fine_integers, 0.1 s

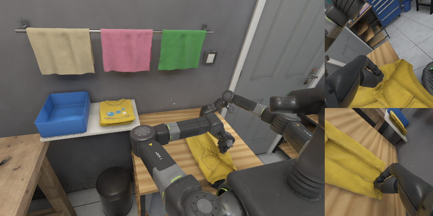R 643 -139 45, 7 2 -100, 20 98 4, 0, tips 16 41 125, 23 47 125, 8 50 127, -12 47 122, -28 49 109. L 374 -103 81, -1 0 -100, -10 99 0, 0, tips 13 -41 124, 21 -46 124, 5 -50 126, -12 -47 122, -28 -49 109. Base. Camera -87 374 731, 78 -24 -58, -25 -97 6
64283,-13896,4518,3171,30568,480,0,1624,4111,12538,2280,4730,12473,808,4961,12667,-1224,4695,12170,-2766,4872,10922,37447,-10290,8101,1577,-31311,-17,0,1337,-4107,12371,2083,-4590,12414,528,-5047,12565,-1229,-4701,12179,-2794,-4943,10938,0,0,0

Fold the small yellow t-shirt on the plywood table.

64330,-13554,3977,3165,30558,484,0,1877,7330,11001,1878,3296,11846,502,3902,12100,-1221,4740,12165,-2763,4866,10922,37417,-9341,6894,1579,-31311,-35,0,1918,-6999,10993,1925,-3060,11711,510,-4086,12066,-1228,-4692,12178,-2785,-4939,10938,2,0,1
